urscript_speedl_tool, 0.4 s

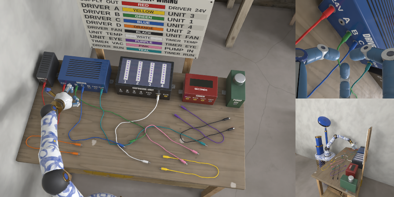R -383 1383 655, 16 71 69, 92 -35 15, 20, tips 0 -18 132, 15 9 133, -16 9 133. Base. Camera 1478, 0 91 42, 100 0 0

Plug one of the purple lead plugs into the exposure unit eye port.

speedl(in_tool([0.000, -0.001, 0.000, 0.00, 0.00, 0.00]), a=5)
rq_move(218)
set_thumb([0.000, 0.000, 0.000])
set_index([0.000, 0.000, 0.000])
set_middle([0.000, 0.000, 0.000])
set_base([0.013, -0.120, 0.000])
